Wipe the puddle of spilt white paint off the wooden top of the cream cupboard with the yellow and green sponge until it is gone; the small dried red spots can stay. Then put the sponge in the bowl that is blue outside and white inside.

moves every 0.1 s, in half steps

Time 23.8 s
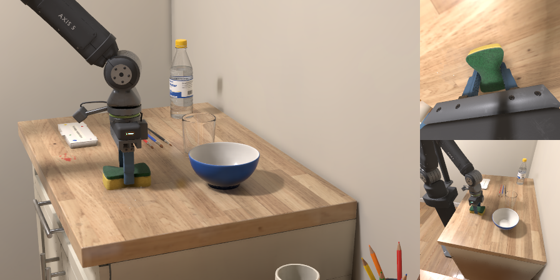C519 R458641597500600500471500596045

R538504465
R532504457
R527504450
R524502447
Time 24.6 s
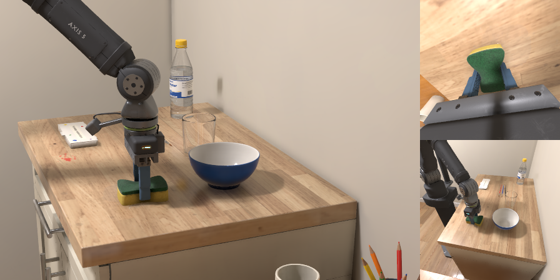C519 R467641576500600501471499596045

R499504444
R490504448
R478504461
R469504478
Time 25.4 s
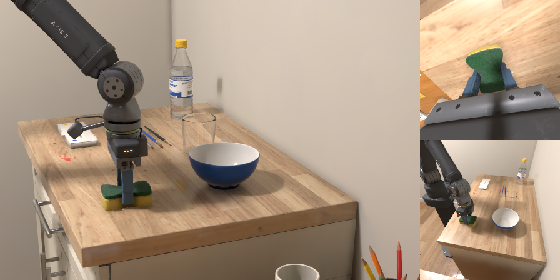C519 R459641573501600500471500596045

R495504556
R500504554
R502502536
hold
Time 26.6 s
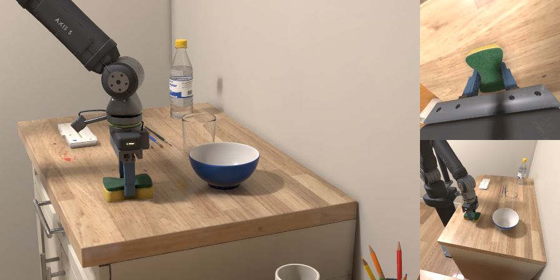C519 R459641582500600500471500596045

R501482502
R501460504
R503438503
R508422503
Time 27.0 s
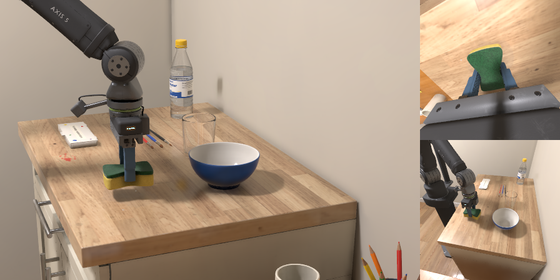C519 R460631582500600500471500596044

R522410506
R539410512
R565428521
R585452528
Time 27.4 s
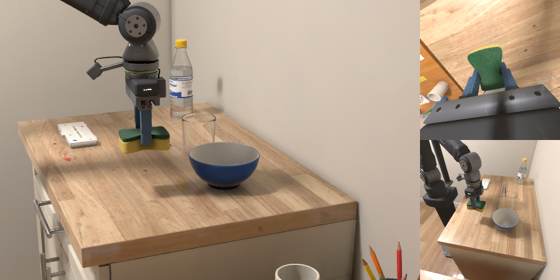C519 R471614586500600500471500596044

R599476531
R601492532
R604502534
R600502533
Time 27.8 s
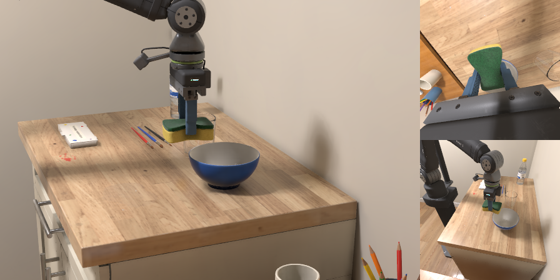C519 R493612593500600500471500596044

R589506529
R572512525
R554520517
R537522511
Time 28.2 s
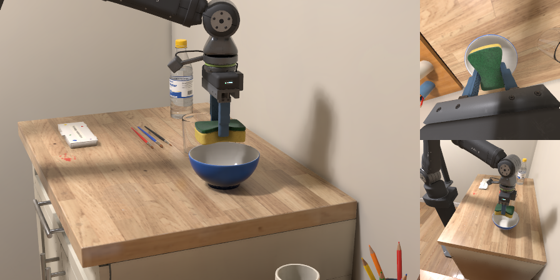C519 R507615597500600500471500596044

R517514506
hold
R500500500
hold
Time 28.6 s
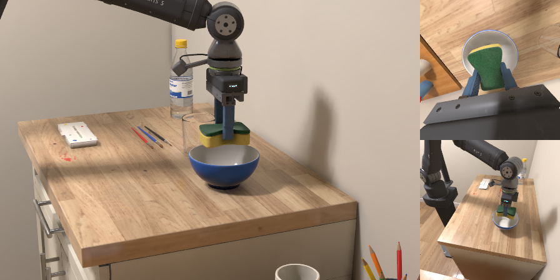C519 R508616598500600500471500596044

R500502500
R500516500
R500532500
R500546500
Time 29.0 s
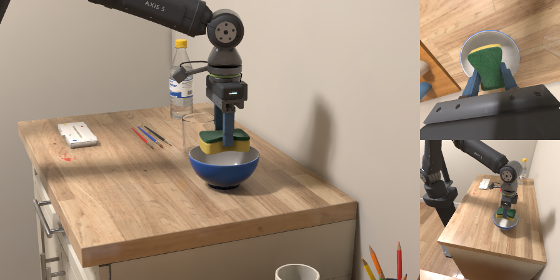C519 R508621598500600500471500596044

R500552500
R500554500
R500546500
R500534500
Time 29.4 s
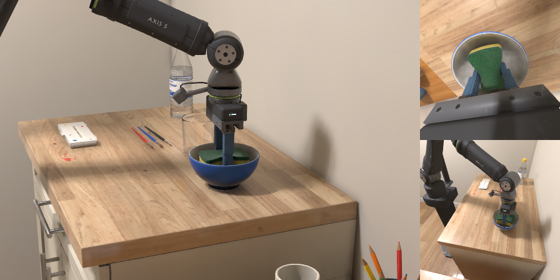C519 R508632598500600500471500596044

R500524500500500500531
R500514500
R500508500
hold
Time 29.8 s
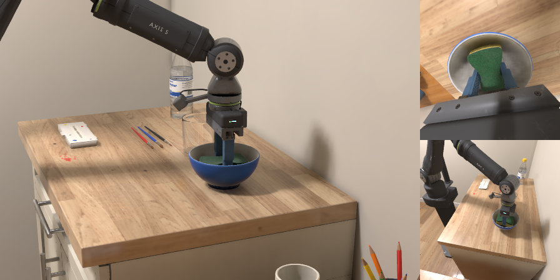C519 R508634598500600500471500596053

hold
hold
hold
hold
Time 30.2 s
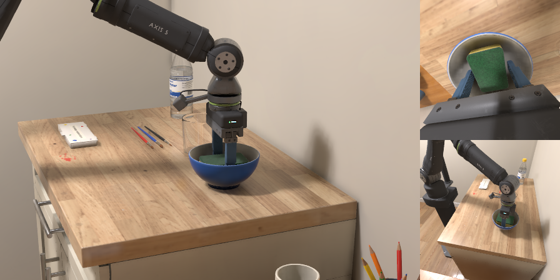C519 R508634598500600500471500596075

hold
R500480500
R500458500
R500438500
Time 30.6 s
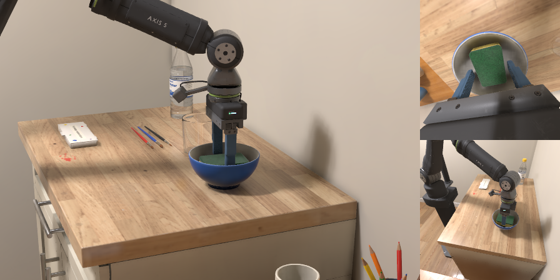C519 R508628598500600500471500596075

R496430500500500500506
R483422500
R470418499500500500519
R451426500
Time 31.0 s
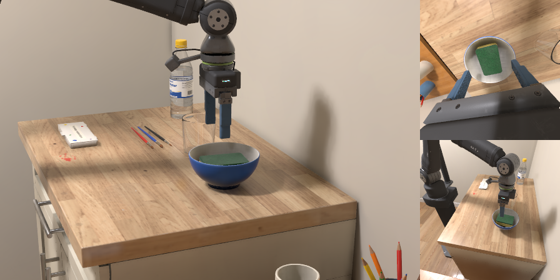C519 R504612598501600500471500596094

R438440501501500502512
R438452501
R444462499500500500506
R452470500
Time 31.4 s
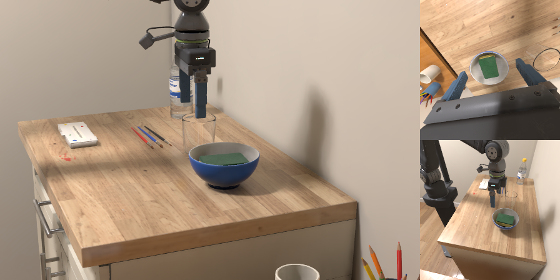C519 R491602598501600500471500596110

R463476500
R480488499
hold
hold
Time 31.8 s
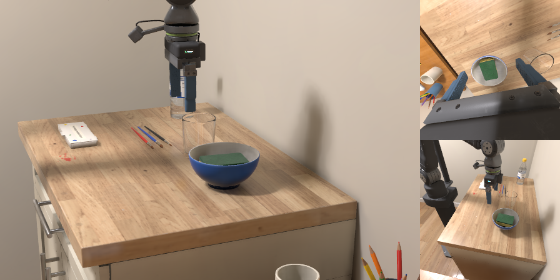C519 R487599598501600500471500596110

hold
hold
hold
hold
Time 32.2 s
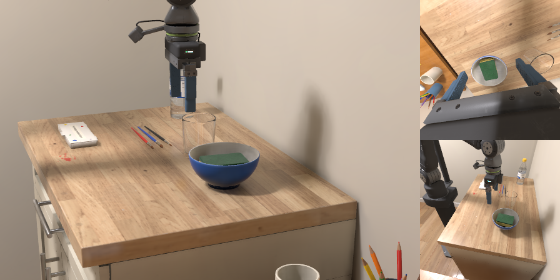C519 R487599598500600500471500596110

hold
hold
hold
hold
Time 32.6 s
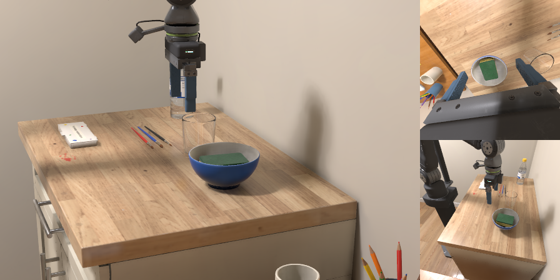C519 R487599598500600500471500596110

hold
hold
hold
hold
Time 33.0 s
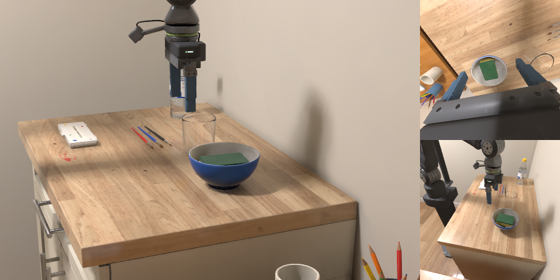C519 R487599598500600500471500596110

done
